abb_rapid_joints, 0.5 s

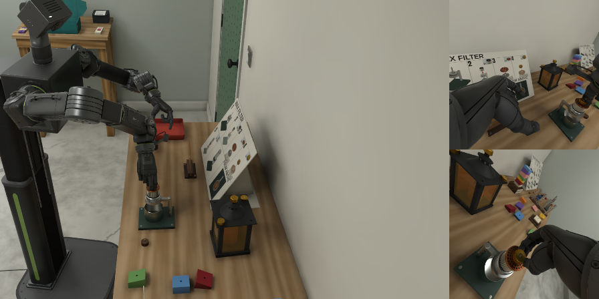R joints 118 29 -138 114 79 -82 150, 477 -224 166, 0 0 -100, 34 -94 0, 2, tips 1 37 100, 19 52 105, 6 50 103, -9 36 47, -18 35 43. L joints 42 42 -45 132 44 -67 85, 460 26 253, 0 -71 -71, -100 0 0, 37, tips 12 -5 105, 13 -73 106, 6 -37 62, -8 -33 55, -18 -32 50. Torso joints 831. Base. Camera 763 -1342 1096, -3 83 -56, 99 9 7
T_ROB_R: MoveAbsJ [118.0,28.7,-138.3,114.0,79.4,-81.8,149.8], vmax, fine, tool0;
T_ROB_R: g_MoveTo 1.9;
T_ROB_R: Set_thumb [0.8,36.6,99.7];
T_ROB_R: Set_index [19.4,52.4,104.8];
T_ROB_R: Set_middle [6.2,49.7,103.5];
T_ROB_R: Set_ring [-8.9,35.7,46.7];
T_ROB_R: Set_little [-18.4,34.9,43.0];
T_ROB_L: MoveAbsJ [42.3,42.3,-45.1,131.8,43.9,-66.8,85.5], vmax, fine, tool0;
T_ROB_L: g_MoveTo 37.3;
T_ROB_L: Set_thumb [12.3,-5.2,104.6];
T_ROB_L: Set_index [12.6,-73.4,105.6];
T_ROB_L: Set_middle [5.5,-36.9,62.0];
T_ROB_L: Set_ring [-8.1,-33.5,55.3];
T_ROB_L: Set_little [-17.6,-32.4,50.4];
Set_torso [830.6];
Set_base [0.0,0.0,0.0];

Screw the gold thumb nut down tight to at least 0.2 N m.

T_ROB_R: MoveAbsJ [121.2,27.5,-139.8,114.1,82.0,-79.9,148.4], vmax, fine, tool0;
T_ROB_R: g_MoveTo 31.1;
T_ROB_R: Set_thumb [12.5,16.3,104.5];
T_ROB_R: Set_index [20.0,61.5,105.4];
T_ROB_R: Set_middle [5.8,61.3,105.1];
T_ROB_R: Set_ring [-8.4,33.9,53.4];
T_ROB_R: Set_little [-17.4,32.9,46.6];
T_ROB_L: MoveAbsJ [42.5,42.2,-45.1,131.8,44.0,-67.0,85.5], vmax, fine, tool0;
T_ROB_L: g_MoveTo 37.4;
T_ROB_L: Set_thumb [12.3,-5.3,104.6];
T_ROB_L: Set_index [12.7,-73.6,105.7];
T_ROB_L: Set_middle [5.5,-36.9,62.1];
T_ROB_L: Set_ring [-8.0,-33.4,55.3];
T_ROB_L: Set_little [-17.4,-32.4,50.4];
Set_torso [829.5];
Set_base [0.2,0.2,0.1];
